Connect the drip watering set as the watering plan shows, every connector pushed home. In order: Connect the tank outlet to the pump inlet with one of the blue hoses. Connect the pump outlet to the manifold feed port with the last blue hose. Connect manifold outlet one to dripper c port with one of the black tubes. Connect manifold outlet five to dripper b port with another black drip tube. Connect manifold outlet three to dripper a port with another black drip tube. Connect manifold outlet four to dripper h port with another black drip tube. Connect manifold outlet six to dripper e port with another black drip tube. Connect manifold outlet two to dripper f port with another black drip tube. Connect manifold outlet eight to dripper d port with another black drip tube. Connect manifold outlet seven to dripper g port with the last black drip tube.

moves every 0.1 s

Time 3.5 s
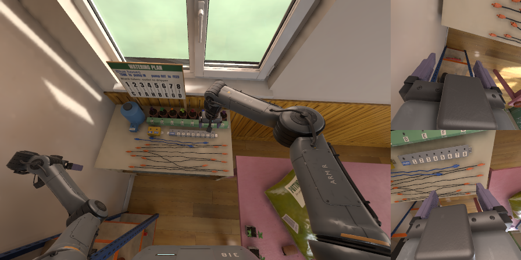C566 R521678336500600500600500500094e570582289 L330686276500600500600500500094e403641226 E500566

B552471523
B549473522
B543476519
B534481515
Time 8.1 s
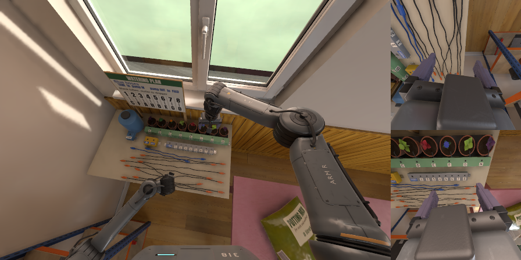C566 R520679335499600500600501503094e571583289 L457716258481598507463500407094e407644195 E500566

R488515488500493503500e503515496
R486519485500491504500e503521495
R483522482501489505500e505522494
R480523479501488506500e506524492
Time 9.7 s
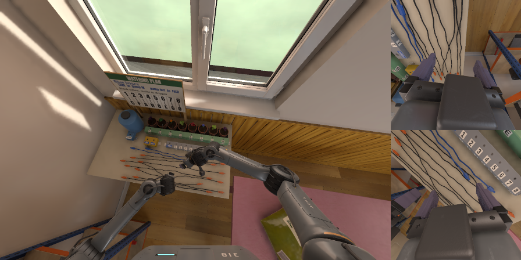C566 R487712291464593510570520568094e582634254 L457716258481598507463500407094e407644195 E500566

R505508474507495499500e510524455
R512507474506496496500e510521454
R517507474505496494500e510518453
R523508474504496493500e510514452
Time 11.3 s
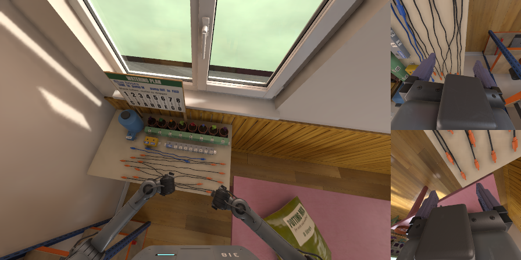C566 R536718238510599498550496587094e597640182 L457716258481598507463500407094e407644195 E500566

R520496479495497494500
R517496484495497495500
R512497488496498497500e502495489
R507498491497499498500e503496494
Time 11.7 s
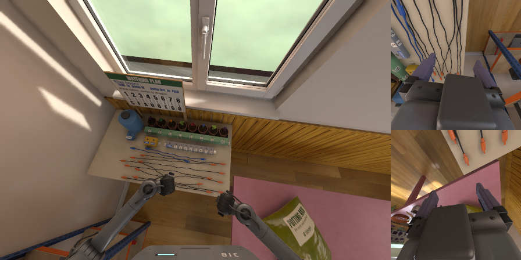C566 R544716230517598492546499589094e598638176 L457716258481598507463500407094e407644195 E500566

R505499495
hold
R500500500
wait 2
B500501500
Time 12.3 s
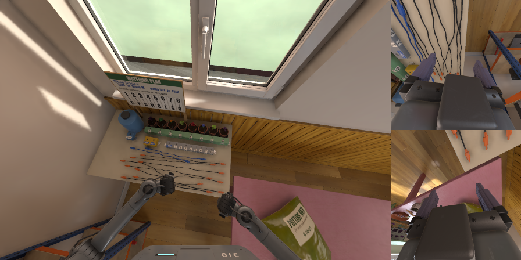C566 R545716229518598491546500589094e599637176 L457716258481598507463500407094e407644195 E500566

B504506500
B511513500
B520522500
B527530501
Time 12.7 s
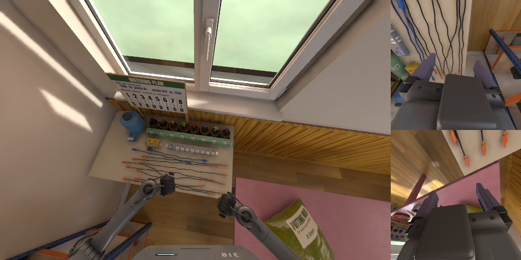C566 R545716228518598491546500589094e599637176 L457716257481598507463500407094e406644195 E500566

B533537501
B537542501
B540546500
B542548500
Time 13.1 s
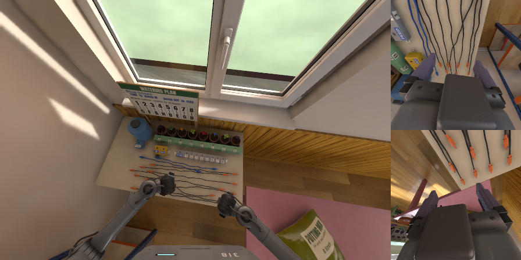C566 R545716229518598491546500589094e596637178 L457716258481598508463500407094e404644197 E500566

B542548501
B540546501
B537543501
B533538501
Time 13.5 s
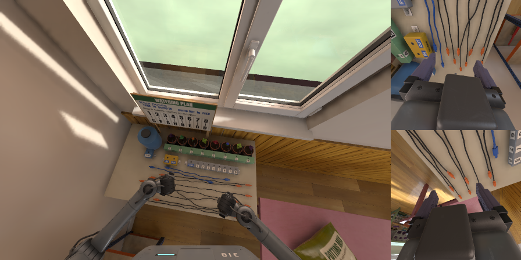C566 R545716229518598491546500589094e599637176 L457716258481598508463500407094e407644195 E500566

B528532500
B522525500
B515517500
B507508500
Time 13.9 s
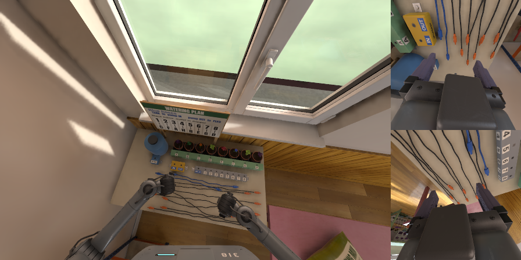C566 R545716229518598491546500589094e599637176 L457716258481598508463500407094e407644195 E500566

hold
hold
hold
hold
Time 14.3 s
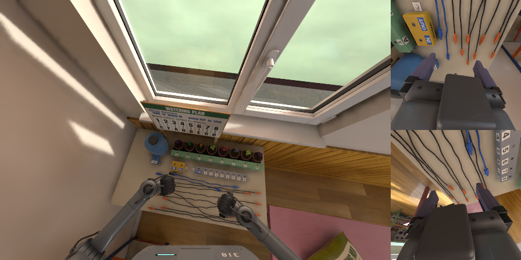C566 R545716229518598491546500589094e599637176 L457716257481598507463500407094e407644195 E500566

hold
R497503506500499500460 L496504504500499500460
R492508514500497500460 L490508510500497500460
R485513525500494500460 L481514518500494500460
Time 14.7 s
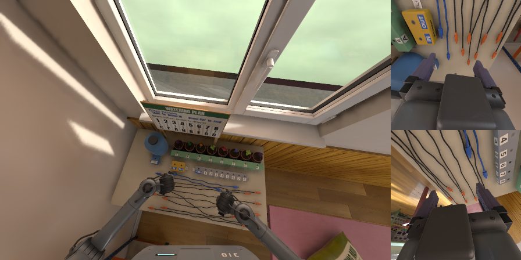C566 R543718232519598491544500590094e597639178 L455718260480598507465500406094e406644196 E500566

R481518532500492500500 L476519523500493500500
R479520535500492499460 L474522524501493501500
R480521533499493498460 L476523523501493503460
R485523525498495494460 L484523516502495507460
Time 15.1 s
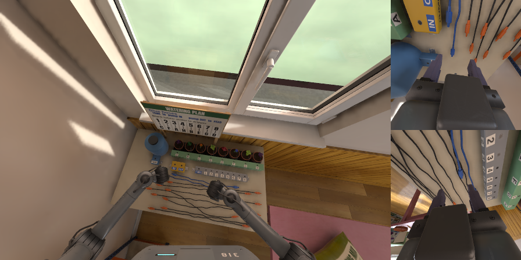C566 R535727246521597492533500594050e587647193 L444728270478597505476500403057e405644203 E500566

R492523515497496490474 L491523509503497511466
R497523507496498487500 L495523503503499514500
R500523501495500485500 L497522500503500516500
R502522500495500485500 L498520500503500515500
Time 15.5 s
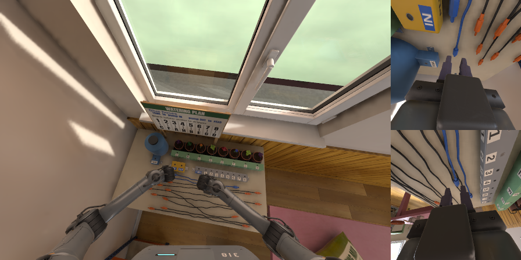C566 R533737250540591487530500596024e577650209 L442738272458590509479500402023e404643220 E500566

R502519500496500488500 L499518500503500511500
R501514500498500492500 L500514499502500507500
R500509499499500496500 L500509499
L501504500500500501500
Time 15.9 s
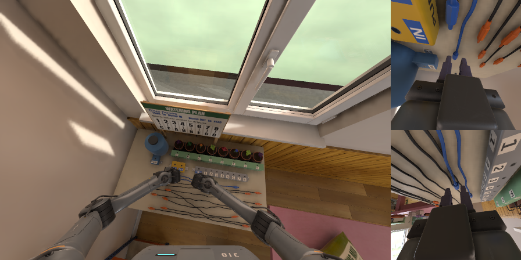C566 R533744250552584484530500596024e568651216 L441744272447584512479500402023e410643228 E500566

hold
hold
hold
R504503499499500497500 L495502500501500503500
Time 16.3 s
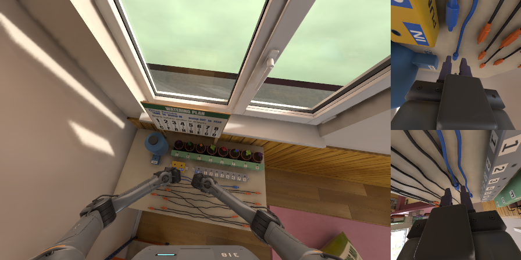C566 R533744250552584484530500596024e568651216 L441744272447584512479500402023e410644228 E500566

R509505497498499494500 L490505502501501507500
R513506496497499491500 L486507503502501511500
R516508495497499489500 L484508503503500512500
R512509495497499489500 L488510503502500510500
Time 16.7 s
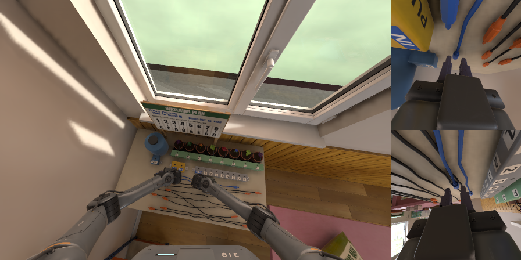C566 R539747248563576482528500596024e564650220 L435747273435575515478500402023e415644233 E500566

R508508497497500491500 L492510502502500508500
R504506499498500495500 L497507501501500505500
R502505500499500497500 L499505500501500503500
R500503500 L500503500
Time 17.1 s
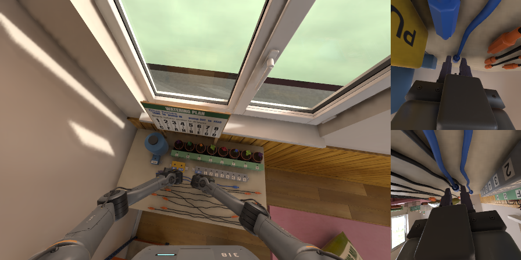C566 R541750248570568479528500596024e557649224 L433751274429568516478500402023e422645235 E500566

hold
hold
R501500500500500500477 L501500500499500500477
hold
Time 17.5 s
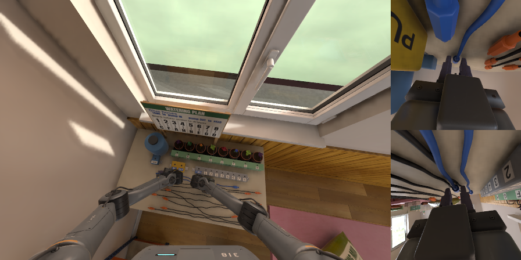C566 R541750248570568479528500596024e556649224 L433751274429568516478500402023e422645235 E500566

R500500500 L500500500500500500500
hold
hold
hold
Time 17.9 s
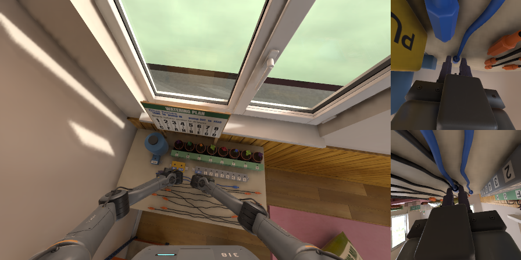C566 R541750248570568479528500596015e556649224 L433751274429568516478500402023e422645235 E500566

hold
hold
hold
hold
R499497500501501502500 L500497499501499498500
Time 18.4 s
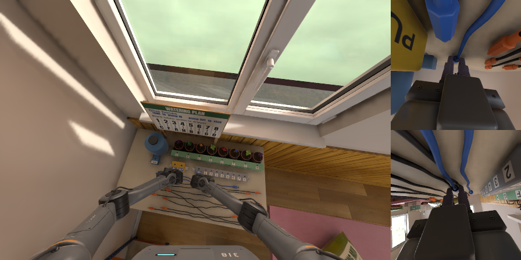C566 R541750248570569479528500596015e556649224 L433751274429569516478500402015e422645235 E500566

R499493500503502504500 L501493499503497495500
R497488501505503507500 L501488499505494492500
R494483502507504510500 L501484500506491490500
R489481505508504511500 L499483500506490488500
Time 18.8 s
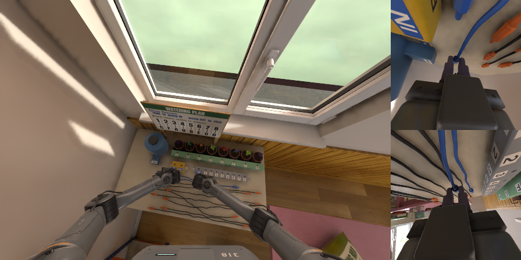C566 R539744249560578483534496594015e567650218 L434745274437576514490510401015e412643232 E500566

R485481508509505512500 L497484501507490487500
R480481510509505512500 L495485501508490487500
R478481511508505512500 L495485501508490486500
R477481512508505512500 L495486501507490486500
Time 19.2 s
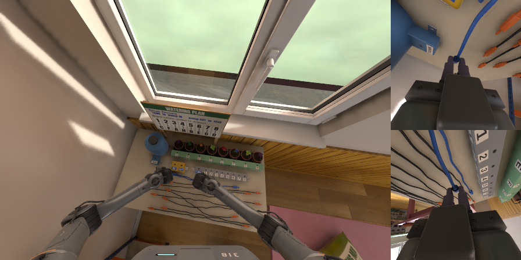C566 R530735253543590490542490590015e574650212 L432738274452587515508521403015e399640223 E500566

R476482512509505512500 L494486502507490487500
R477483513509505512500 L495486502508490487500
R476484513509504513500 L495486501508490487500
R473486514509504513500 L494485501508490487500
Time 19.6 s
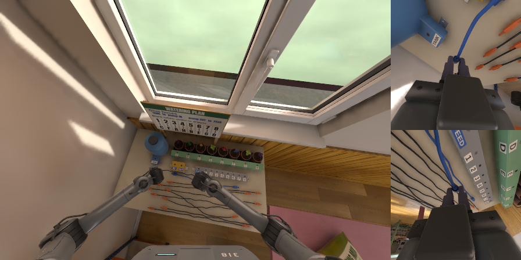C566 R519728259524597500551487585015e577650210 L430732275468593519529529409015e391637211 E500566

R473489514509505512500 L494485502508490486500
R472490516509505512500 L493487503507490487500
R471492516509505513500 L492488503507490487500
R471494515509505513500 L490489503508490486500
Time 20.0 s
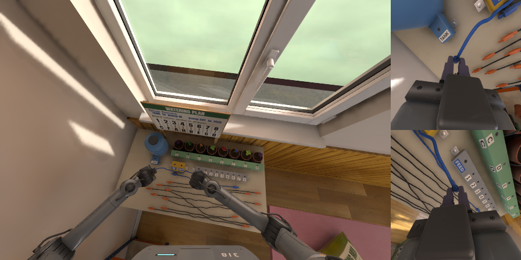C566 R506724266506599513560486579015e578650211 L426726276484595526549531418015e387634199 E500566

R470496515508505512500 L489490503508490486500
R470498516508505512500 L491492506507490487500
R470500516509505513500 L494494510507490487500
R470500515509504513500 L498497514508490486500
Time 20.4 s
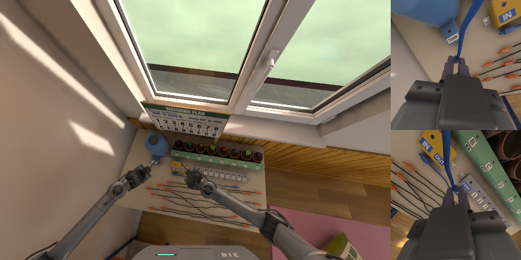C566 R493723273489596526568489572015e576650215 L423722279499593536567527431015e385630190 E500566

R470500515509504512500 L501500517508490487500
R470499515509505512500 L502500519507489487500
R471499516509505513500 L502500519507489487500
R471499515509505513500 L503500519508490487500
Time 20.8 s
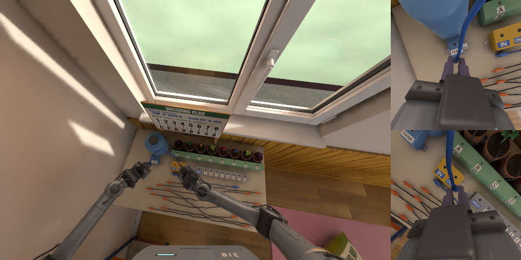C566 R479723280473588540575493566015e572650219 L424722288511588547582519446015e388632188 E500566

R471499515509505512500 L503501519508490486500
R471501515509504512500 L502501519508490486500
R473503514508504511500 L501502519508490487500
R480509511506504509500 L502509516507491489500
